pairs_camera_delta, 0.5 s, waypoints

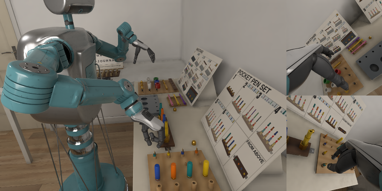R 39 172 661, 7 92 40, 89 13 -44, 9, tips 15 29 124, 15 64 125, 6 44 74. L 4 -215 1158, 7 91 40, -100 7 0, 96, tips 15 12 123, 21 -106 124, 4 -106 125. Base. Camera 492, -7 -91 -40

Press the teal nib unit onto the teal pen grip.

R: position x=+1 y=+13 z=+6 rotation rx=+0.1 ry=+0.2 rz=+0.0 grip=-1 thumb thumb_x=+0 thumb_y=+0 thumb_z=+0 index index_x=+0 index_y=+1 index_z=+0 middle middle_x=+0 middle_y=+0 middle_z=+0 | L: position x=+0 y=+0 z=+0 | base forward=+0 left=+0 turn_left=+0.0
